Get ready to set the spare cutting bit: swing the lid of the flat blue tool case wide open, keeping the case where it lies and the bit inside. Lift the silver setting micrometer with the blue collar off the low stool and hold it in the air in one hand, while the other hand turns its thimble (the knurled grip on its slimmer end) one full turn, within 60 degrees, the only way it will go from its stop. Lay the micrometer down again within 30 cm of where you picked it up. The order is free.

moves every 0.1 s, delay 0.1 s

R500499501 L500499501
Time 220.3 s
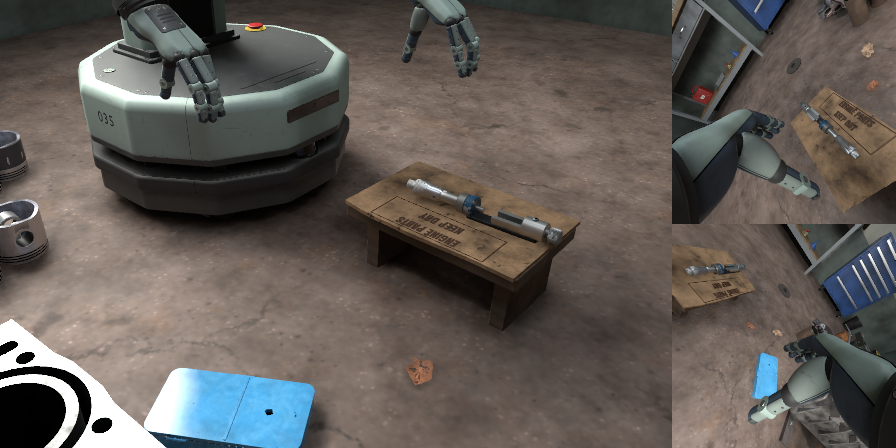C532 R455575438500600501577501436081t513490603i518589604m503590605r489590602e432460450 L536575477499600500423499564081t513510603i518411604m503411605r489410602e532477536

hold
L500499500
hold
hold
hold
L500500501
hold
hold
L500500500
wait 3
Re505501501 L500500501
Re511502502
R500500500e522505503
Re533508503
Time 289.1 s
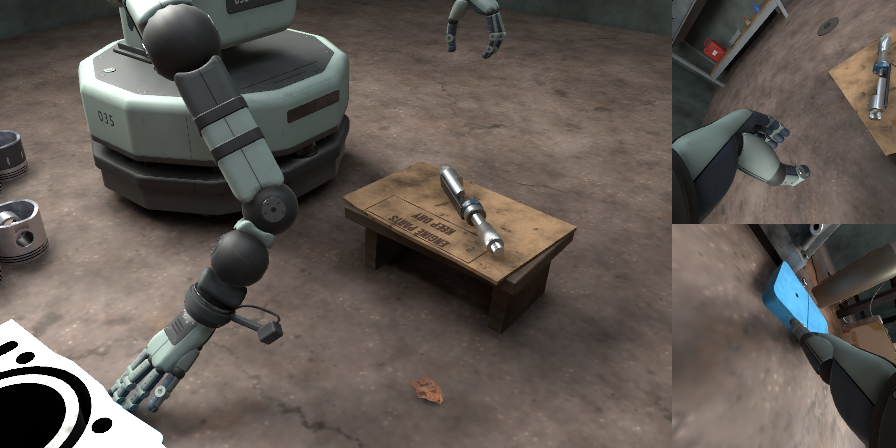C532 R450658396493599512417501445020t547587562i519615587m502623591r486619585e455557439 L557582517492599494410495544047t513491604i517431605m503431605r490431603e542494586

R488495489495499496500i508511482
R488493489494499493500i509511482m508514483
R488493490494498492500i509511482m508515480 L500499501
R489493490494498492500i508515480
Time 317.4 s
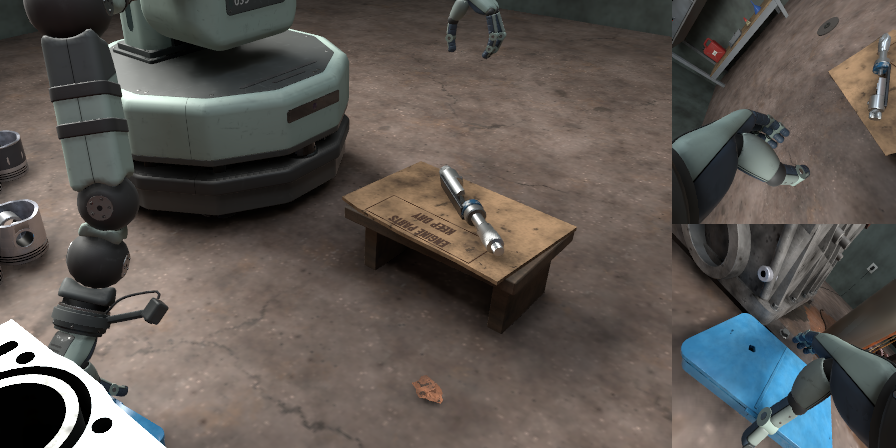C532 R425653374512598485447493415081t513472592i517607592m503607593r490608591e427543431 L557582517492599494410495544047t513491604i517431605m503431605r490431603e542494586

R501503500
hold
hold
Ri500499501m500499501r500498502
Ri500496504m500496504r500494504
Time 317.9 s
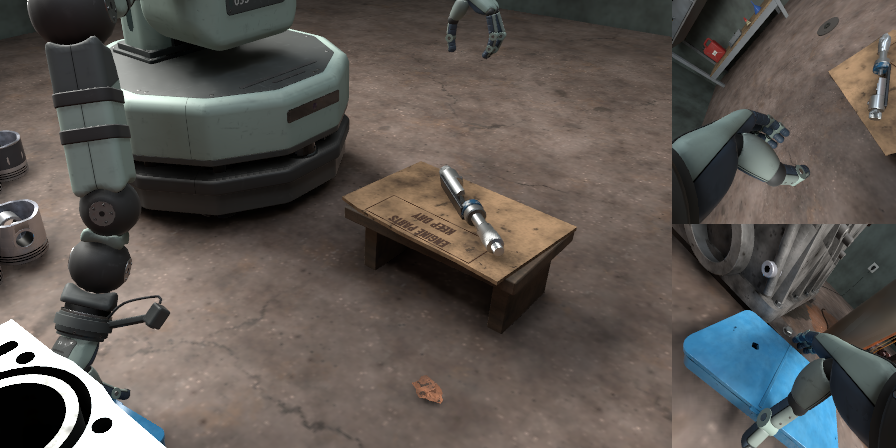C532 R425654374512598485447493415081t513471591i517606592m503607593r490608591e427545431 L557582517492599494410495544047t513491604i517431605m503431605r490431603e542494586

Ri500493506m500492506r500491506
Ri500490507m500490507r500489507
Ri500493504m500491506r500495503
Ri500494504m500493504r500494504
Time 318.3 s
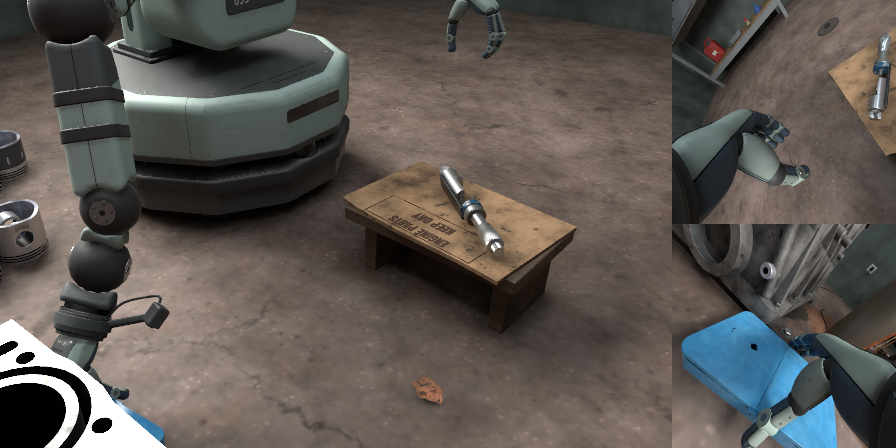C532 R425653374511598484447492415081t513471591i517599599m503604598r490601596e427545431 L557582517492599494410495544047t513491604i517431605m503431605r490431603e542494586

Rm500492504r500495503
Ri501500500m500495501r500494503
Rt500504503i500498500r500494503
Rt500506504i500497501
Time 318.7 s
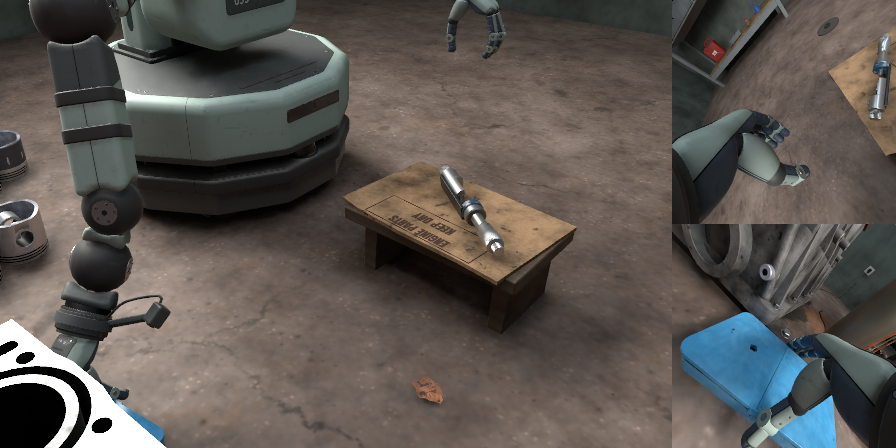C532 R425653374511598483447491416081t513471591i518596600m503602599r490599598e428545431 L557582517492599494410495544047t513491604i517431605m503431605r490431603e542494586

Ri500497501
Ri500496501m500497501r500493503
Rm500496502
R500502501504500498500
R500501501505500496500
R500502501504500497500t499500500i500496502r500492503
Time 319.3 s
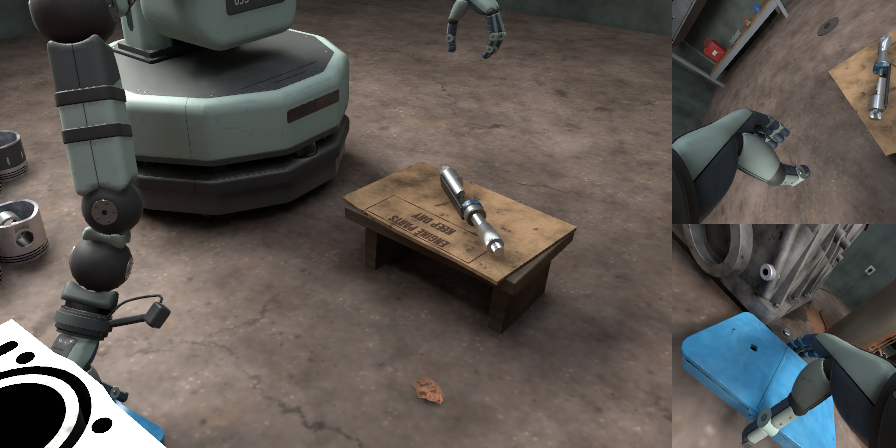C532 R425653374512598485447493415081t513476595i517596600m503601599r490599598e427544430 L557582517492599494410495544047t513491604i517431605m503431605r490431603e542494586

hold
Ri500493503m500494502
Rt499501501m500494503r500491504
R501503502r500492504
R501501502i500495502
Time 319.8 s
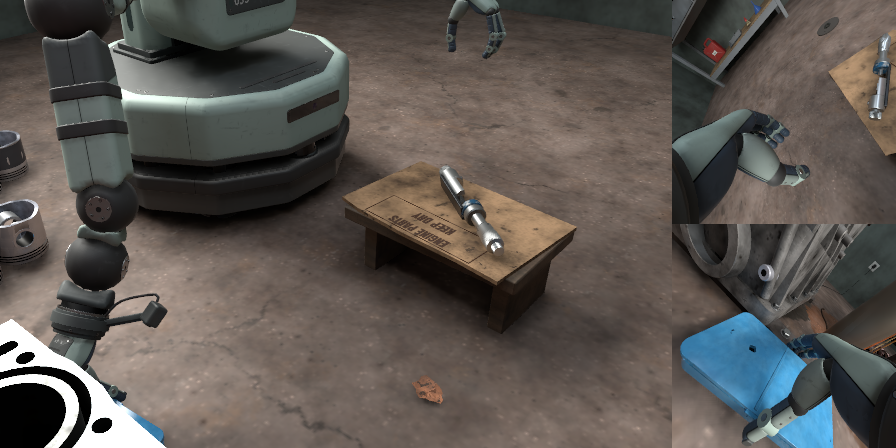C532 R425653373512598486447494416081t513475595i518595601m504600599r490598598e427544430 L557582517492599494410495544047t513491604i517431605m503431605r490431603e542494586

R501500502
R500500502503500497500t500502501i500494503r500493503
R501500502504500497500i500493503
R503501503504499497500t500502501i500493503m499496501r500494502
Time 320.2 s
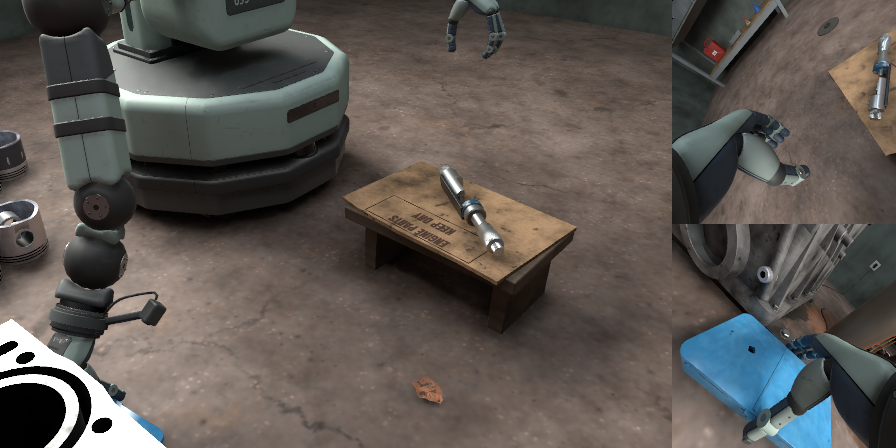C532 R425652373513598487447496415081t513476596i517594601m504597601r490595600e426543430 L557582517492599494410495544047t513491604i517431605m503431605r490431603e542494586

R505501504t500503501i500492503m499496502r500493502
R510501506503498498500
R516502508502496498500i500492503m500496502r500497501
R521502508501495499500t499502501i500491503
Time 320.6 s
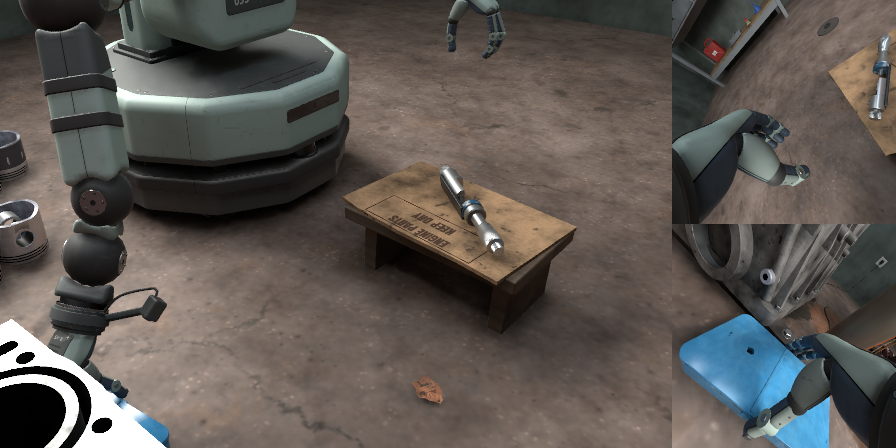C532 R428651375515598490449499414081t514478597i517593602m503595603r490593601e426542431 L557582517492599494410495544047t513491604i517431605m503431605r490431603e542494586

R526502509501494499500
R529502509502493499500
R533503510502491499500
R536503510501490499500
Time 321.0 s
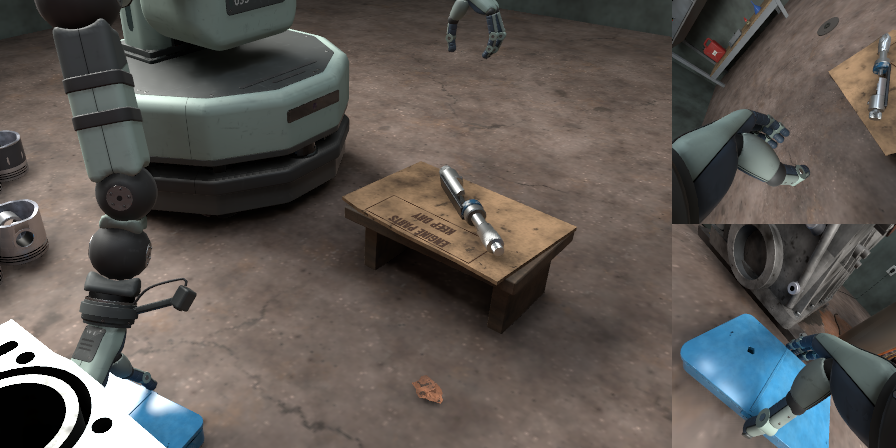C532 R437651377516598492455500411081t514479597i517593602m503595603r490594601e430541431 L557582517492599494410495544047t513491604i517431605m503431605r490431603e542494586

R537503510501490500500
R537503509501490500500
R537502509501490499500t498503501i500488504m501496501
R533502508501491499500
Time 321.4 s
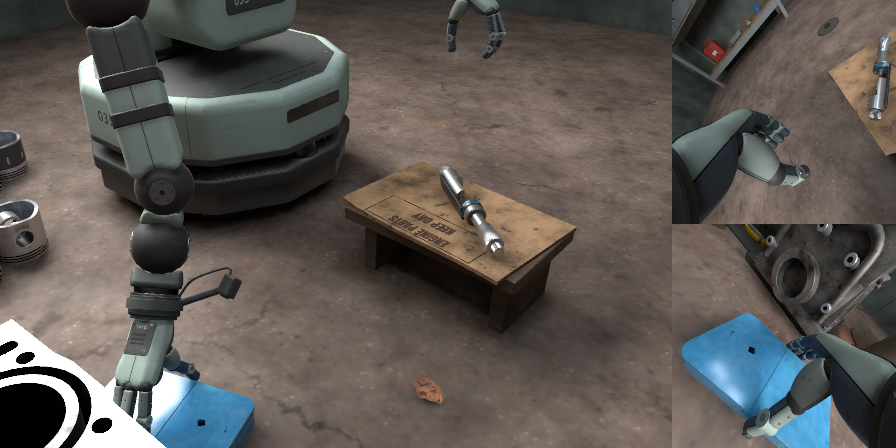C532 R452652381517598494468500405081t514479597i517594602m503595603r490594601e438541432 L557582517492599494410495544047t513491604i517431605m503431605r490431603e542494586

R530503507501491500500t498504501i501487504m501495501
R527503507500492500500
R522504506499494500500
R516504505499496500500t499501500i501491503m500496501
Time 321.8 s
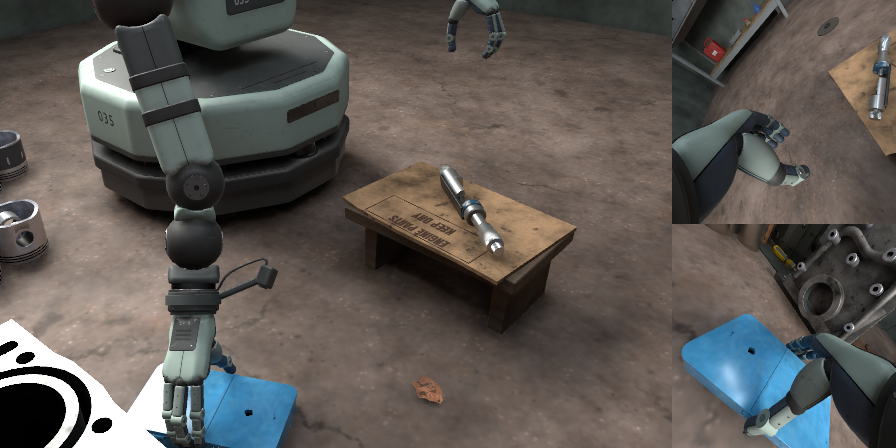C532 R464651383518598496480499402081t513480598i517594602m503595603r490594601e444541434 L557582517492599494410495544047t513491604i517431605m503431605r490431603e542494586

R510504504499497500500t499500500i500494502m500497500r500498500
R506504503i500498501m500499500r500499500
Rt500501500i499500500m500501500r500501500
Rt500500499i501500500
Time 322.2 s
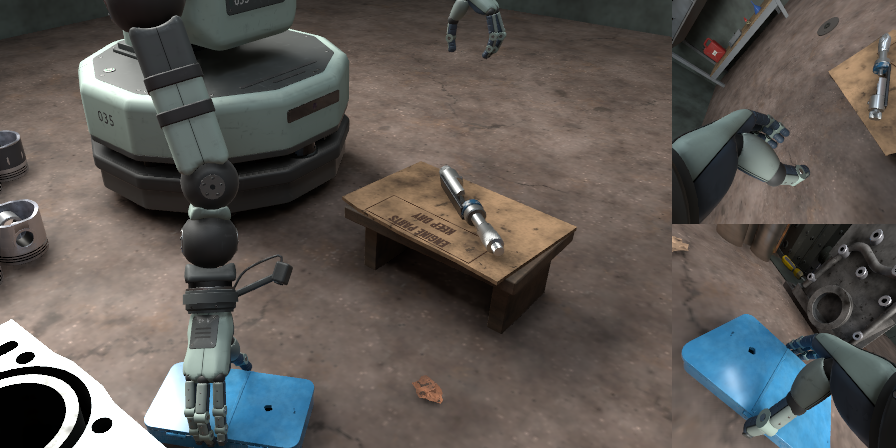C532 R469652384518598495484498401081t514479597i517595601m503595602r489595600e446542435 L557582517492599494410495544047t513491604i517431605m503431605r490431603e542494586

Rt499499500i500499500m500500499r500501500
Rt500499499i501500500m500500499r500500499
Rt500497498i500501499m500502498r500502498
Rt499493495i501507495m501509494r501504496
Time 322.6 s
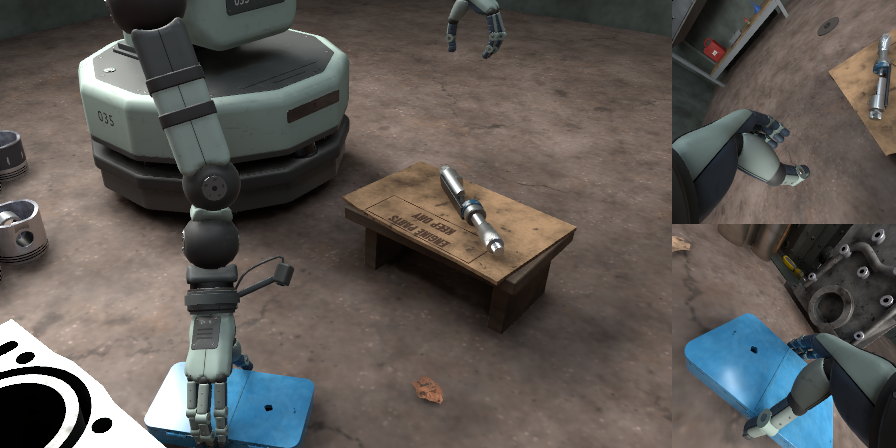C532 R469652384518598495484498401081t513478596i517597600m503597601r489597599e447543435 L557582517492599494410495544047t513491604i517431605m503431605r490431603e542494586

Rt499490490i501512489m501512491r500513490
Rt500493493m501508493r500510492
Rt500498498i500505496m500503497
Rt500501502r500501499
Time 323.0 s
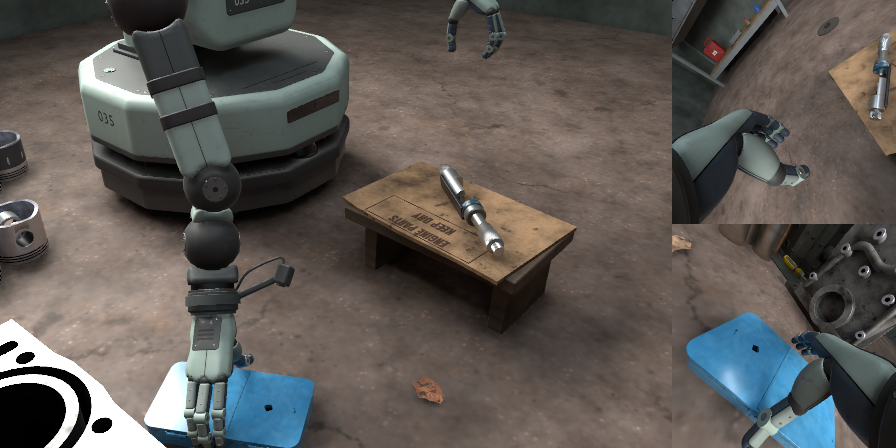C532 R469653384518598495484498401081t512469589i518607592m504607594r490607591e447543435 L557582517492599494410495544047t513491604i517431605m503431605r490431603e542494586

Rt500502503i500498502
Rt500502502
R500498500
R500490500499500500500
R499481500497500501500
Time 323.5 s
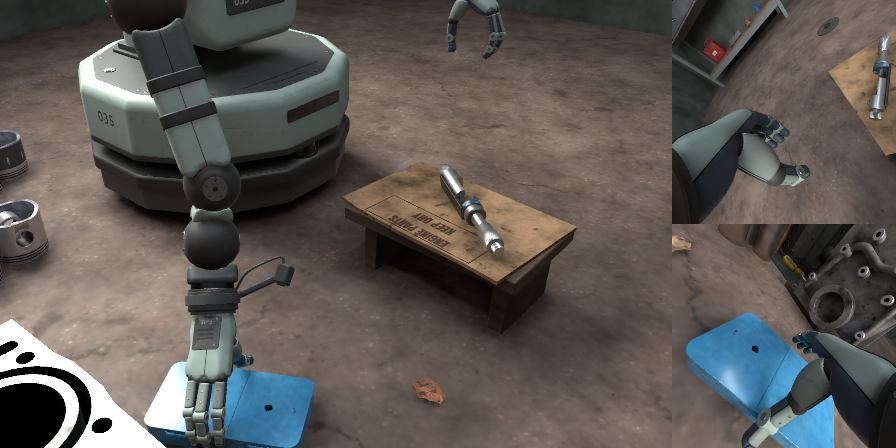C532 R469652384518598495484498401081t513471591i518607592m503607593r489608590e447543435 L557582517492599494410495544047t513491604i517431605m503431605r490431603e542494586

R499475500496500501500
R500475500497500500500
R500483500498500500500
hold
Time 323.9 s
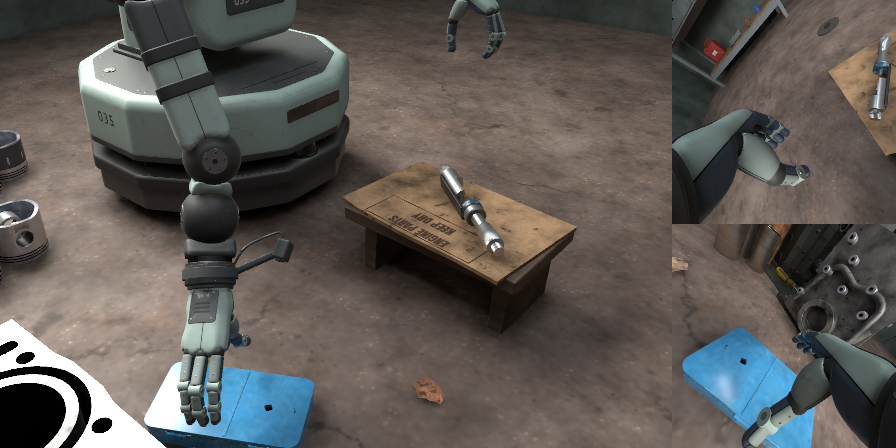C532 R469642384517598491484493401081t513472592i518607592m503607594r489608590e446535435 L557582517492599494410495544047t513491604i517431605m503431605r490431603e542494586

hold
hold
Rt504503502i500501500
Rt528520508i501504497m500504500r500501500
Rt550547503i503507495m500511499r499503499
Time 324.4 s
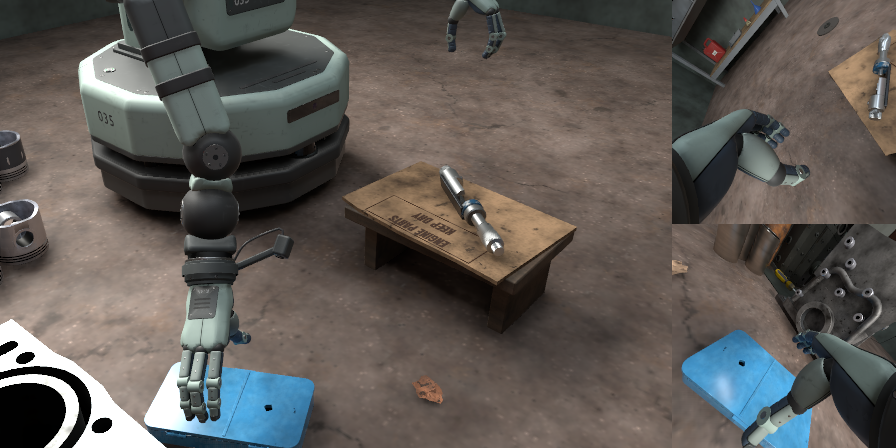C532 R469642384517598490484493402081t515473593i518607592m503607594r489608590e446534435 L557582517492599494410495544047t513491604i517431605m503431605r490431603e542494586

Rt552573487i504509493m500515496r497510495
Rt525586469i504510492m500516493r496511493
Rt490575465i502507494r497507495
Rt477546479r498503497
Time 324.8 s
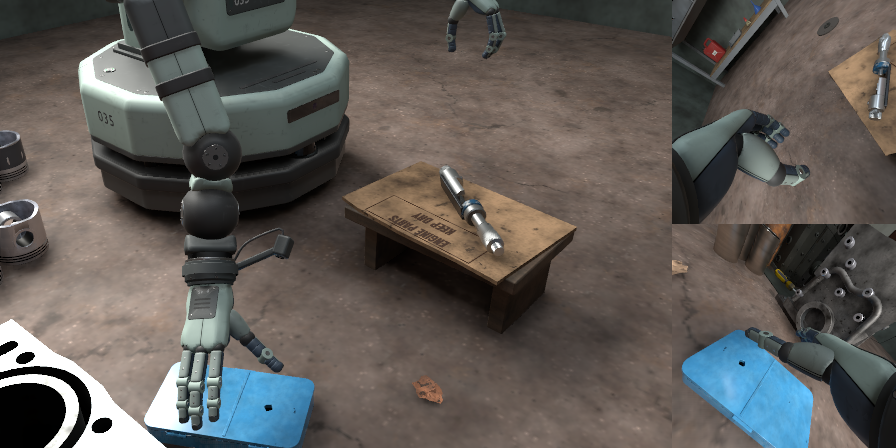C532 R469642384517598490484493402056t573553577i522619584m503626588r486618585e446534435 L557582517492599494410495544047t513491604i517431605m503431605r490431603e542494586

Rm500502499r499503498
Rt490507497
R502500508500500501500t493503500
R506502523500500503500m500500499r500500499
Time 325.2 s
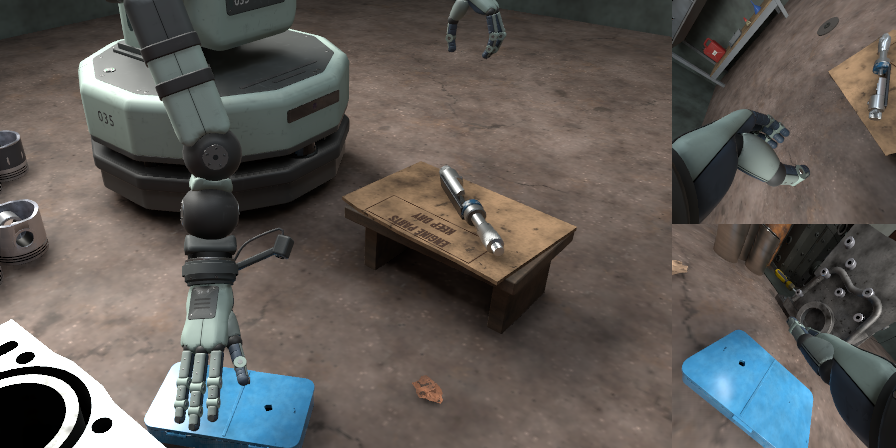C532 R469642386516598490484493401027t549586563i522620582m503629586r485622582e446533436 L557582517492599494410495544047t513491604i517431605m503431605r490431603e542494586

R511504538501501505500m500501498r500501498
R514506551502502506500m500500499
R515508556501502507500t500501499r500501499
R513511554501501507500m500499501r500502498
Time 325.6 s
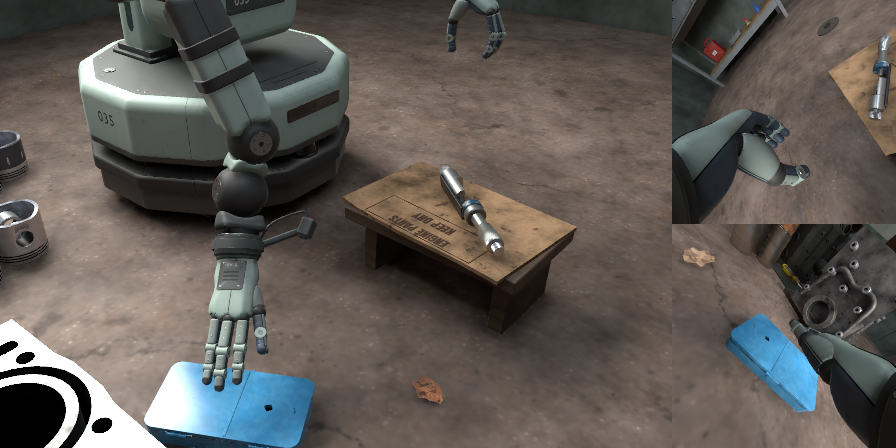C532 R475645406507599492483493402026t547587563i522620582m503629585r485621583e458535441 L557582517492599494410495544047t513491604i517431605m503431605r490431603e542494586

R511514546500501505500r500501498
R509519537498501503500r500502498
R506521527498500502500t501500500
R504518517498500501500r500501498
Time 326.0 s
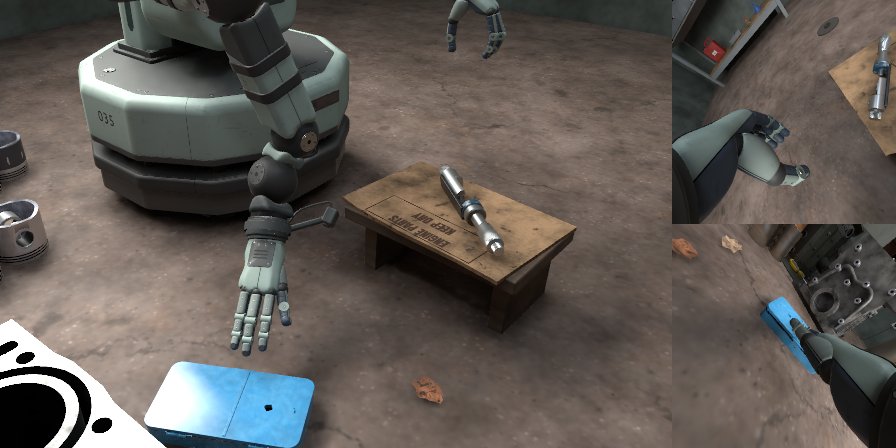C532 R478653423502599490483490402025t547587562i522620582m503629585r485622582e470544448 L557582517491599494410495544047t513491604i517431605m503431605r490431603e542494586

R502512510498500500500r500501498
R500506504
R500501501t499500500r500501499 L499499500
Rr500502498
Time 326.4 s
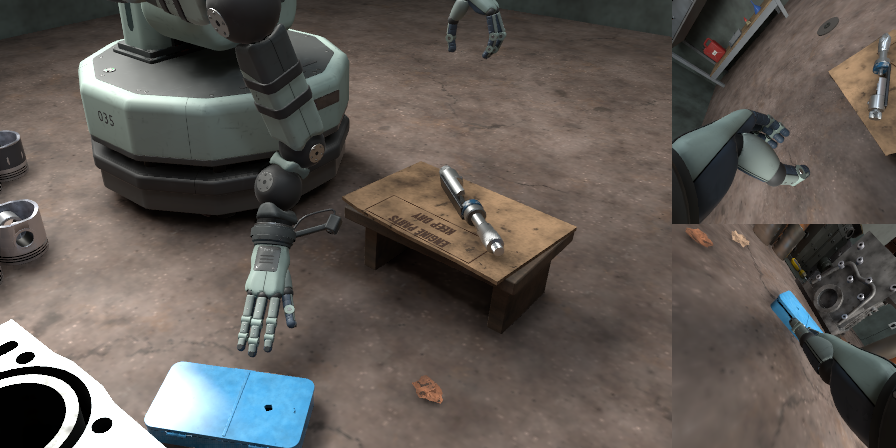C532 R479656425502599488483489402025t548587562i522620582m503629585r485621584e472548451 L557582517491599494410495544047t513491604i517431605m503431605r490431603e542494586

hold
Rr500502498
R500501499r500501498
R498509496499499501500
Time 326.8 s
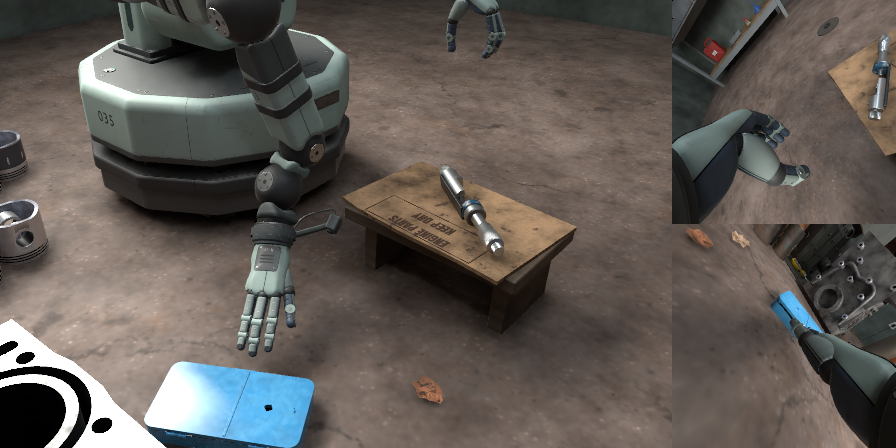C532 R479656425502599488483489402025t547587562i522620582m503629585r485622582e472549451 L557581517492599494410495544047t513491604i517431605m503431605r490431603e542494586

R496516493498499501500
R496514492r500501499
R498509491r500502498
R498504492r500501498
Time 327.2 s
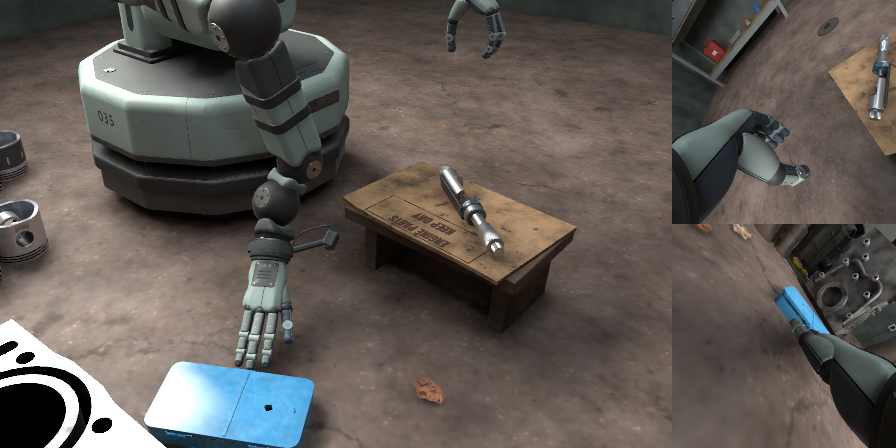C532 R477662421501599487484487402025t547587562i522620582m503629585r485622582e472554451 L557581517492599494410495544047t513491604i517431605m503431605r490431603e542494586

R498501493r500502498
R499498496r500501499
R500495499r500499500
R500492500r500499501
